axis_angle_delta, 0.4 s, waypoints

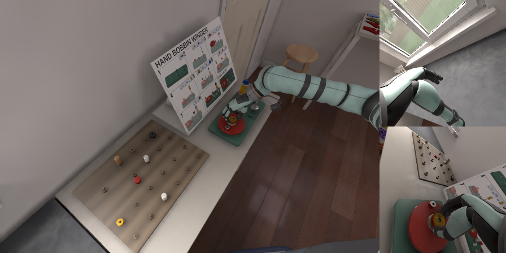R 186 -582 59, -1 0 -100, 100 1 -1, 22, tips 11 23 104, 20 58 105, 5 57 104. L 537 159 318, 0 0 -100, -100 0 0, 81, tips 13 10 103, 18 -89 104, 3 -90 105. Base. Camera 402 -136 612, -7 -60 -79, -100 8 3

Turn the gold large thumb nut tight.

right position: 0.1 0.1 0.0; rotation: -0.01 -0.01 -1.00 48.2; gripper: 0.8; thumb: 0.3 1.2 -0.3; index: -0.2 -0.6 -0.1; middle: 0.0 -0.3 -0.1
left position: 0.0 0.0 0.0
base: 0.0 0.0 0.0
